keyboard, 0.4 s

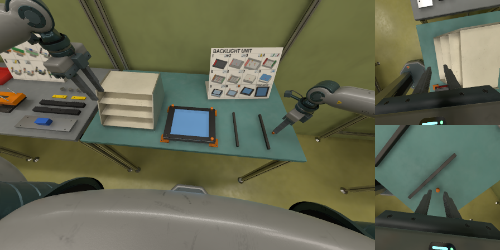R 494 580 346, 0 100 0, 83 0 56, 38. L -376 366 390, 0 100 0, 10 0 99, 40. Base. Head 6 57. Camera 634, 0 84 54, 100 0 0

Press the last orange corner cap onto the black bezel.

R> f33 w2
